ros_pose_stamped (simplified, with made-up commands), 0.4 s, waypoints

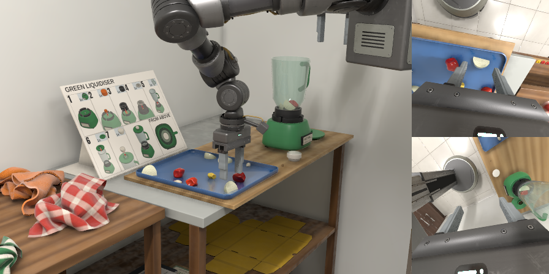R 320 40 405, 0 0 -100, 98 17 0, 82. L 289 403 69, 0 0 -100, -37 93 0, 58. Camera -840 1144 534, 83 -49 -26, -50 -86 1
right_pose: {position: {x: 0.3201, y: 0.0399, z: 0.4048}, orientation: {x: 0.643, y: 0.766, z: 0.000, w: 0.001}}
right_gripper: {position: 0.0822}
left_pose: {position: {x: 0.2888, y: 0.4031, z: 0.0688}, orientation: {x: -0.188, y: 0.982, z: 0.000, w: 0.001}}
left_gripper: {position: 0.0579}

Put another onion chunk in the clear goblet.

right_pose: {position: {x: 0.3203, y: 0.0399, z: 0.4047}, orientation: {x: 0.644, y: 0.765, z: 0.000, w: 0.001}}
left_pose: {position: {x: 0.2879, y: 0.4056, z: 0.0309}, orientation: {x: -0.204, y: 0.979, z: 0.000, w: 0.001}}
